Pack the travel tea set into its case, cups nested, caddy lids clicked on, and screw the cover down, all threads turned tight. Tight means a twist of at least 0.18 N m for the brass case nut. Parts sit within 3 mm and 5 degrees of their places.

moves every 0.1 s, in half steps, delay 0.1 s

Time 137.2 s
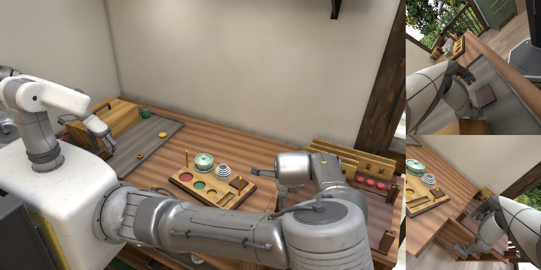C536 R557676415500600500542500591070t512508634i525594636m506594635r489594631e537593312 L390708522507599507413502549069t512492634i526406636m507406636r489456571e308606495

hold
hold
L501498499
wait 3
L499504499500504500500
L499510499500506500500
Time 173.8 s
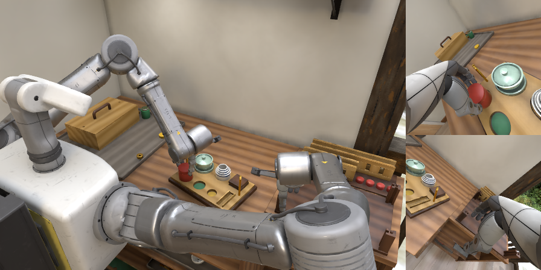C536 R557676415500600500542500591070t512508634i525594636m506594635r489594631e537593312 L480700480500600502561502421052t513484634i526416635m507416635r489454560e437586470

L496496499t499506500i500493500m500493500r500501506
L496484499t499504500r500501506
L497470500t500501500r500501506
L492448509r500501505
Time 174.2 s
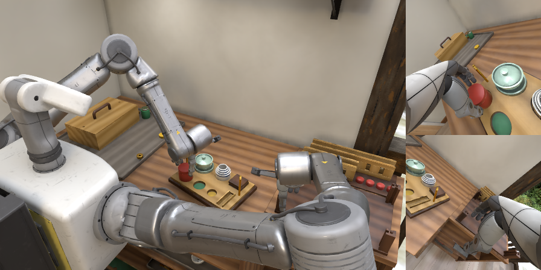C536 R557676415500600500542500591070t512508634i525594636m506594635r489594631e537593312 L480699480500600502560502420064t512490634i526410635m507410635r489455565e437585470

L482436522r500501504
L462448552500502500500
L442474578r500501501
L434492592
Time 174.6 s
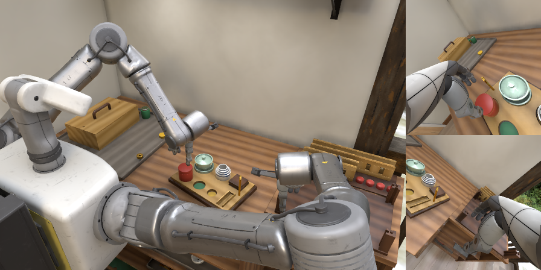C536 R557676414500600500542500591070t512508634i525594636m506594635r489594631e537593312 L476689485500600502560502420065t512490634i526409635m507409635r489456570e429577473

L434496595501502501500e446492542
L433496594e446492539
L434496592e444496541
L434496592e442500544
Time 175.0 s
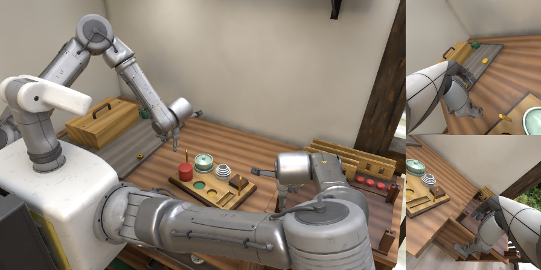C536 R557676415500600500542500591070t512508634i525594636m506594635r489594631e537593312 L463687505499600502559502419065t512490634i526409635m507409635r489457571e416574483

L433498594501502501500e437506545
L433496594e419524561
L433498594501502499500e400544576
L433496594501502499500e389558576
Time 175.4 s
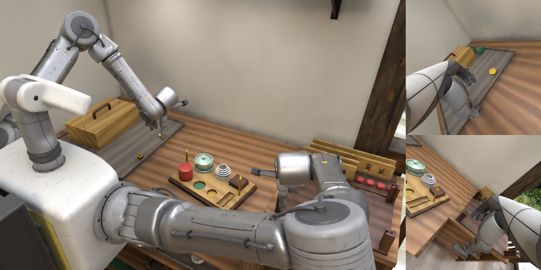C536 R557676415500600500542500591070t512508634i525594636m506594635r489594631e537593312 L450687525498600502558503419065t512490634i526409635m507409635r489457571e401576494

L433496594e393562566
L433498594e413548544
L436498593503502500500e424542533
L436496593e428542526
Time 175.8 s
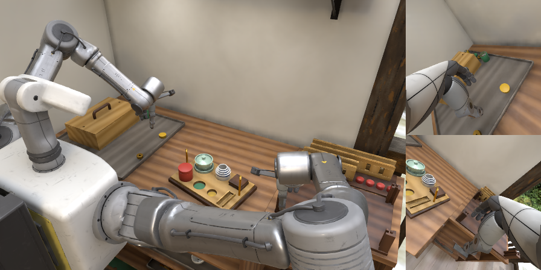C536 R557676415500600500542500591070t512508634i525594636m506594635r489594631e537593312 L436687545499600502557502418065t512490634i526409635m507409635r489457571e379586507

L433496594e438534518
L433498594e454524511
L434496592503502500500e465520508
L436496593e462532511
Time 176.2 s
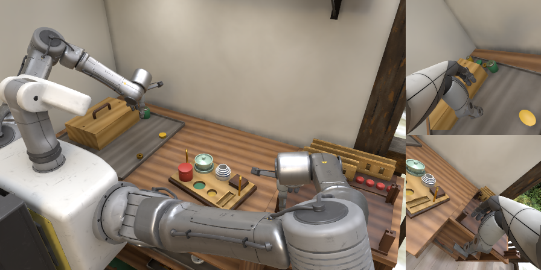C536 R557676415500600500542500591070t512508634i525594636m506594635r489594631e537593312 L423686565498600503556503417065t512490634i526409635m507409635r489457571e366593511

L436496593501502499500e459542514
L436498593501502499500
L436498593503502500500
L437496592503502500500
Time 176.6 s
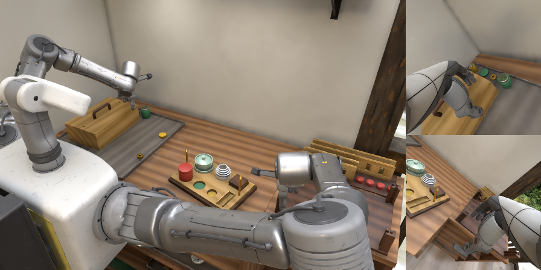C536 R557676415500600500542500591070t512508634i525594636m506594635r489594631e537593312 L409686585498600503555503417065t512490634i526409635m507409635r489457571e357600513

L437496592503502500500e504530510
L439496593e514534511
L439496593503502500500e522544515
L439496593e530552515
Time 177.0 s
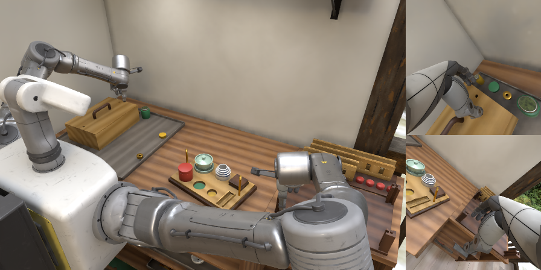C536 R557676415500600500542500591070t512508634i525594636m506594635r489594631e536593312 L395686605497600503554504416065t512490634i526409635m507409635r489457571e357606515

L443502592e544566515
L456526572504502498500e547574514
L471552547
L488552524503502500500
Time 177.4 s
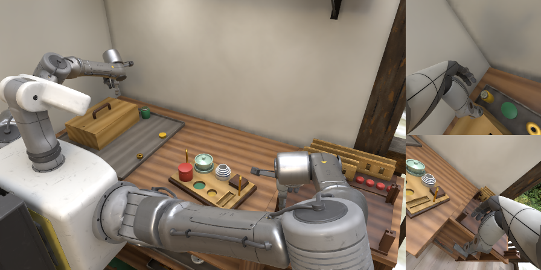C536 R557676415500600500542500591070t512508634i525594636m506594635r489594631e537593312 L383688623497600503554504416065t512490634i526409635m507409635r489457571e363618518

L499540507
L504518498
L504506496
hold
